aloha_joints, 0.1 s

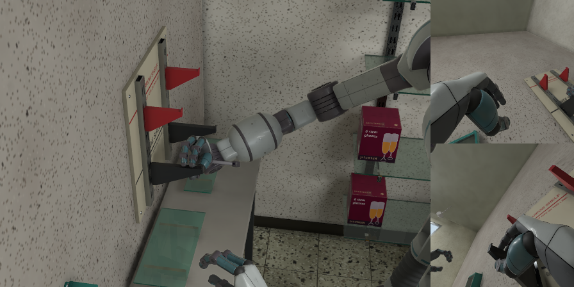R joints 51 31 -64 68 16 69 62, 691 -11 254, 5 100 2, 18 -3 98, 24, tips 21 34 153, 29 76 154, 6 81 154. L joints -2 18 32 110 126 -48 -84, 549 417 302, 85 -47 -24, -21 13 -97, 31, tips 22 -32 153, 30 -83 155, 6 -84 154. Torso joints 563. Base. Camera 383 1303 1256, 15 -81 -56, -98 -18 0
[-0.041, 0.321, 0.551, 1.926, 2.199, -0.837, -1.471, 0.26, 0.022, -0.032, 0.153, 0.030, -0.083, 0.155, 0.006, -0.084, 0.154, 0.890, 0.540, -1.115, 1.182, 0.278, 1.202, 1.079, 0.20, 0.021, 0.034, 0.153, 0.029, 0.076, 0.154, 0.006, 0.081, 0.154, 0.563, 0.000, 0.000, 0.000]

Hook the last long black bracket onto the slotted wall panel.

[-0.041, 0.321, 0.551, 1.926, 2.198, -0.837, -1.471, 0.26, 0.022, -0.032, 0.153, 0.030, -0.083, 0.154, 0.006, -0.084, 0.154, 0.897, 0.530, -1.116, 1.158, 0.276, 1.212, 1.084, 0.08, 0.024, 0.062, 0.145, 0.029, 0.059, 0.148, 0.006, 0.071, 0.150, 0.563, 0.000, 0.000, 0.000]
